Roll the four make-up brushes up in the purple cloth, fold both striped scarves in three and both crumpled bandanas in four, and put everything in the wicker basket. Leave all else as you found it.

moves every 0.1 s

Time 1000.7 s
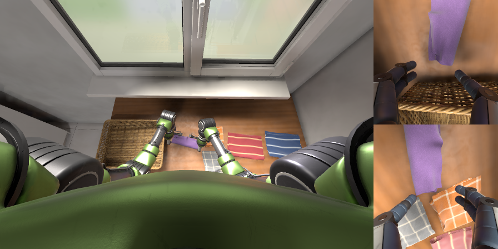C569 R524740314500599514523487596078t500452646i512547647m488547647e557656247 L474740326505599514478514404074t500546646i512455647m488455647e446656258 E500569

R497505498498498500500 L503505498498502501500t500497500i500503500m500503500
R497507497498498500500 L504507497498502501500t500501500i500499500m500499500
R497508496497498500500 L505508497497502501500t500503500i500498500m500498500
R496509496497498499500 L505509497497502501500m500498500
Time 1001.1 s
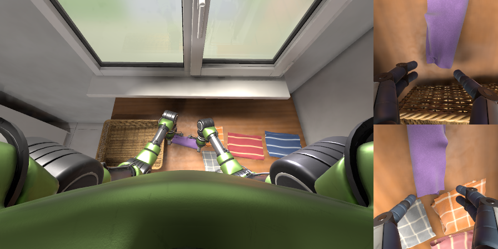C569 R523743313500599511521489597079t500451646i512547647m488548647e557656249 L475743325504599511475511404071t500545646i512456647m488457647e447656260 E500569

R496510496496498499500 L505510497497503501500
R497510497496497500500 L504510497497503501500
R498510497 L503510497497502501500
R498511497497498500500 L502510498497502501500
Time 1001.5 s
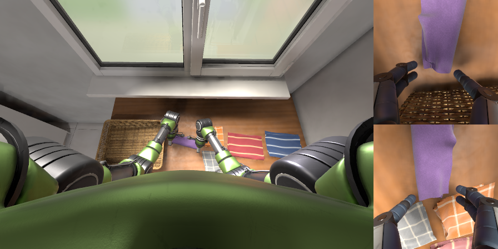C569 R522746312500600507518493598079t500451646i512547647m488548647e555656252 L476746324503600507472508404072t500545646i512456647m488456647e449656263 E500569

R498511498 L502510498497501501500
R498511498497499500500 L502511498497501501500
R499510497497499500500 L502511499497501501500
R499510498 L502510499
